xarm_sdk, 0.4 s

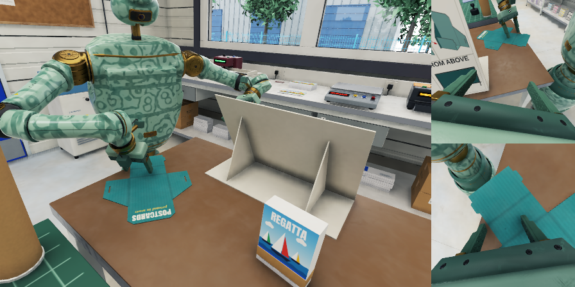R 414 -129 16, -33 31 -89, 65 76 2, 74. L 405 265 127, 19 -82 -54, -95 -2 -31, 110. Base. Camera 1103 -283 429, -75 50 -43, 54 84 3
right.set_servo_cartesian([414.3, -129.3, 16.3, 178.9, -26.9, 139.9])
right.set_gripper_position(572)
left.set_servo_cartesian([405.2, 264.8, 127.4, -150.0, -51.7, -113.2])
left.set_gripper_position(850)
base.move(0.0, 0.0, 0.0)

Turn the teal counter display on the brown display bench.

right.set_servo_cartesian([419.5, -128.5, 29.9, 179.7, -26.5, 137.6])
right.set_gripper_position(773)
left.set_servo_cartesian([405.3, 264.8, 127.3, -150.0, -51.7, -113.3])
base.move(0.1, 0.0, 0.0)
